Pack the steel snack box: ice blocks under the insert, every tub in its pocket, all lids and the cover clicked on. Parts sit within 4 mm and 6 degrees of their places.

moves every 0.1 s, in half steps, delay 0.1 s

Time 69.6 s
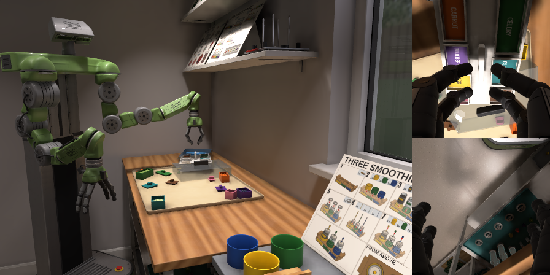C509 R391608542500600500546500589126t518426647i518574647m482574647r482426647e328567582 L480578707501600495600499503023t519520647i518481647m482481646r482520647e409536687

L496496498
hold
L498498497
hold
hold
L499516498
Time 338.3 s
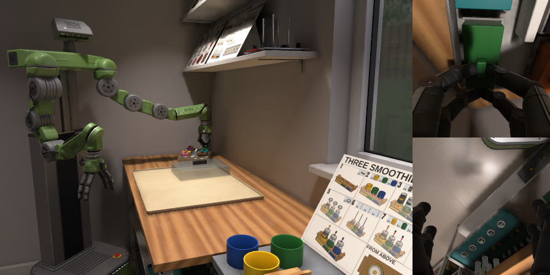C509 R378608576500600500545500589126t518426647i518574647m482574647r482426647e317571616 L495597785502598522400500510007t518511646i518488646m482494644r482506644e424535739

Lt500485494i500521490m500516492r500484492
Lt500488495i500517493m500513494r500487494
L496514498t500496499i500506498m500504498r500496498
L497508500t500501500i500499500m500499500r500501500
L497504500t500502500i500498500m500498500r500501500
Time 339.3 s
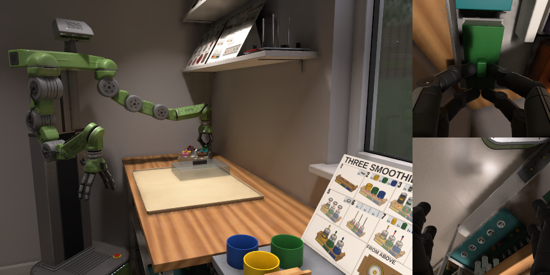C509 R379608577500600500545500589126t518426647i518574647m482574647r482426647e317571616 L495597785501598522401499510014t518515646i518485646m482490644r482509645e424536739

L494452446497514500500t500501501i500499501m500495502
L491466413496524501500r500503501
L488480396494530502500m500498500r500502500
L490488392494532502500
L490492392492532503500m500499500r500501500
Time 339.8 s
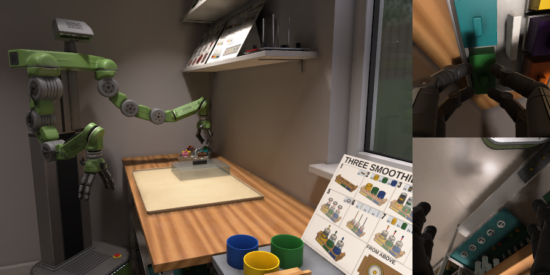C509 R379608577500600500545500589126t518426647i518574647m482574647r482426647e317571616 L494587766505598518404500529021t518518647i518481647m482483646r482517646e419545729

L490494392492530503500
L490494392494530505500
L490494392494532505500
L491492391494532505500
L490492392494532505500
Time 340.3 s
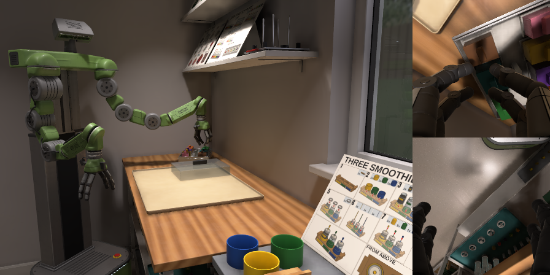C509 R379608577500600500545500589126t518426647i518574647m482574647r482426647e317571616 L492586740507599512415500552021t518518647i518481647m482482646r482518646e416548719

L490492392494532505500
L490494392494532505500
L490494392495530504500
L490492392495530504500
L491492393495530506500
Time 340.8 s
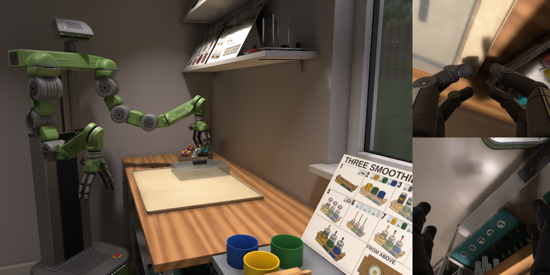C509 R379608577500600500545500589126t518426647i518574647m482574647r482426647e317571616 L490584711506600506433499575021t518518647i518481647m482482646r482518646e414548708

L491494393495530506500
L489494395496532505500
L490492399495530504500
L491492413495526504500
L493494432497520502500
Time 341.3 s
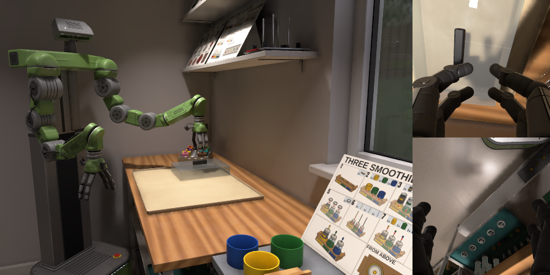C509 R379608577500600500545500589126t518426647i518574647m482574647r482426647e317571616 L488583682502600502457499590021t518518647i518481647m482482646r482518646e415545696

L495496464498510501500
Le502482496
L498500501498500501500
hold
hold
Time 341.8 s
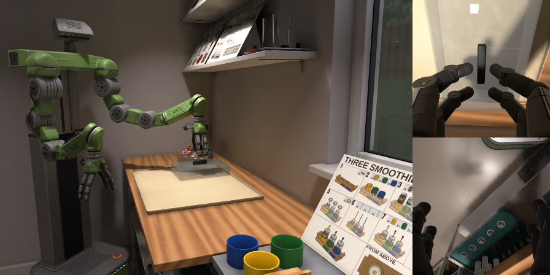C509 R379608577500600500545500589126t518426647i518574647m482574647r482426647e317571616 L487583673500600500466500594021t518518647i518481647m482482646r482518646e416543692

hold
hold
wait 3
L497518502t500503499i500497500m500496500r500504500
L498538501
L498554501t500503500m500497500
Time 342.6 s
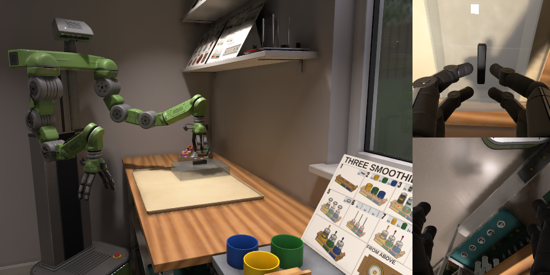C509 R379608577500600500545500589126t518426647i518574647m482574647r482426647e317571616 L488584673500600500466500594021t518519647i518481647m482481646r482518646e416543692

L498554501
L497546502
L497532500
L497522500
L497514500
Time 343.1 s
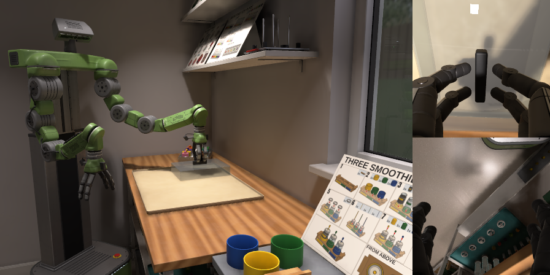C509 R379608577500600500545500589126t518426647i518574647m482574647r482426647e317571616 L488597673500600500466500594027t518522647i518479647m482479646r482522646e414550693

hold
hold
hold
Lt500494500i500505500m500505500r500495500
Lm500510500r500490500
Lt500494500i500505500m500505500
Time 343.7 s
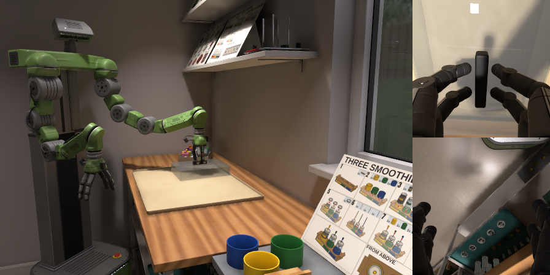C509 R379608577500600500545500589126t518426647i518574647m482574647r482426647e317571616 L488599673500600500466500594020t518517647i518482647m482482647r482518647e414551693

Lt500494500i500506500m500505500r500495500
Li500505500m500501500r500500499
Lt500490496i500514494m500515494r500486494
Lt500481490i500527486m500529485r500472485
Lt500478487i500531482m500533481r500468482
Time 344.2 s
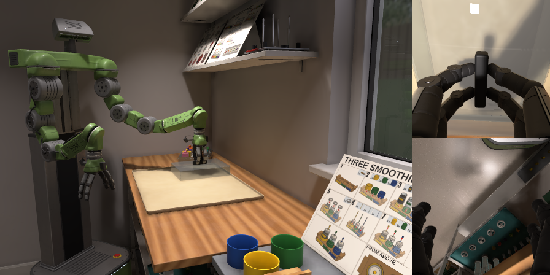C509 R379608577500600500545500589126t518426647i518574647m482574647r482426647e317571616 L488599673500600500466500594010t518513647i518486646m482486646r482513646e414551693

Lt500480489i500528484m500530484r500471484
Li500529484m500530483r500471484
L498482501t500478488i500532482m500533481r500468482
L498458504t500477487i500533480m500535479r500466480
L496436521500492500500t500476487
L492426549500482500500
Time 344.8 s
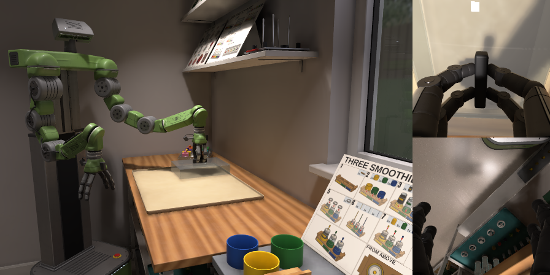C509 R379608577500600500545500589126t518426647i518574647m482574647r482426647e317571616 L488595674500600500466500594009t518512646i518487646m482487646r482512645e414549693

L492428575500476500500
L493440589500470500500
L491452596501466502500
L490458599501466502500
L490468601501466502500
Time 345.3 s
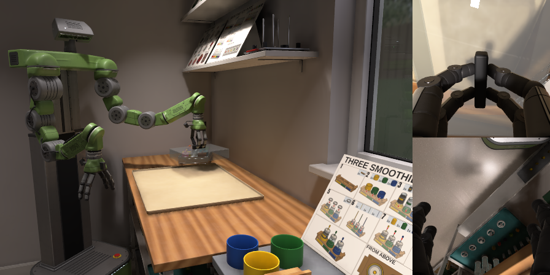C509 R379608577500600500545500589126t518426647i518574647m482574647r482426647e317571616 L486579693501600500445501584009t518512646i518487646m482486646r482512645e414543701

L489482604501464502500
L489492607501462502500
L489494607501462502500
L489496604500464500500
L489496604502464499500
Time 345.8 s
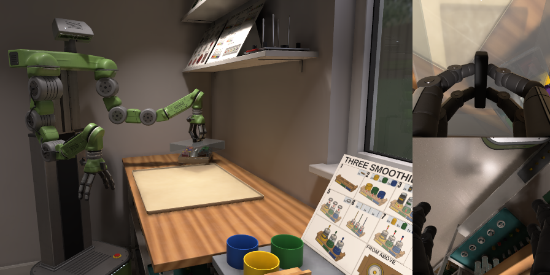C509 R379608577500600500545500589126t518426647i518574647m482574647r482426647e317571616 L484576721499600500421500561009t518512646i518487646m482486646r482512645e412540713

L489496604503464500500
L488494603503464500500
L487496604502464499500
L488496603502464499500
L489498594500468500500
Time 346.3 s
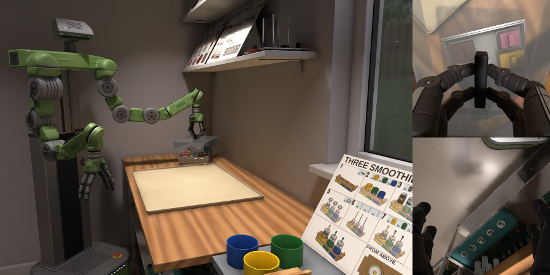C509 R379608577500600500545500589126t518426647i518574647m482574647r482426647e317571616 L481576749499600500405499531009t518512646i518487646m482486646r482512645e413540726

L491502577500474500500
L492504549502482499500t501477487r500467481
L495500519
hold
hold
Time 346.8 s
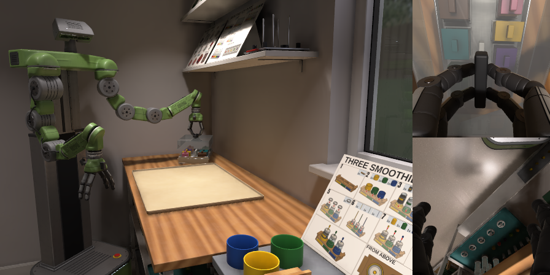C509 R379608577500600500545500589126t518426647i518574647m482574647r482426647e317571616 L480577766499600500401499511009t519512646i518487646m482487646r482512645e414541735

hold
Lt500477487i500534479m500536478
L499498498
L503510490504500502500
L504526482508500504500e502514483
